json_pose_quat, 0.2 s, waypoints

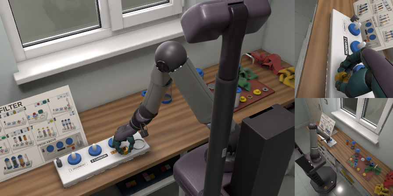R 394 250 854, -1 0 -100, 42 91 0, 18, tips 16 29 124, 24 61 125, 6 63 125, -10 40 61, -21 40 54. Base. Camera -507 595 1868, 70 -37 -61, -49 -87 -4
{"arm": {"position": [0.394, 0.250, 0.854], "rotation": [0.003, -0.213, -0.977, -0.001], "gripper": 0.018, "thumb": [0.016, 0.029, 0.124], "index": [0.024, 0.061, 0.125], "middle": [0.006, 0.063, 0.125], "ring": [-0.010, 0.040, 0.061], "little": [-0.021, 0.040, 0.054]}, "base": [0.000, 0.000, 0.000]}

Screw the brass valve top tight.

{"arm": {"position": [0.394, 0.249, 0.853], "rotation": [0.000, -0.532, -0.847, 0.003], "gripper": 0.003, "thumb": [0.017, 0.048, 0.118], "index": [0.022, 0.051, 0.122], "middle": [0.006, 0.057, 0.122], "ring": [-0.010, 0.041, 0.057], "little": [-0.021, 0.041, 0.051]}}
